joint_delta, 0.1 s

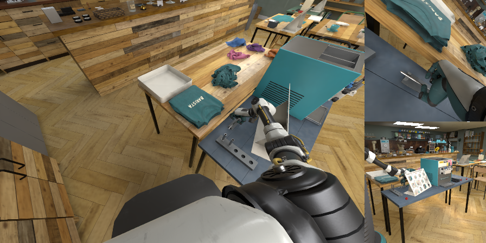R joints 19 48 54 78 -61 -60, 432 -570 756, 0 1 -100, 91 40 0, 8, tips 17 30 106, 18 64 107, 6 43 74, -10 40 66, -21 39 60. Torso joints 358. Base. Head -20 52. Camera 76 -32 1450, 56 -21 -80, -34 -94 1

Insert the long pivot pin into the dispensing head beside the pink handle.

R531480443489503459501t500500499i500500500m499500500r500500500l500500500 B500500500
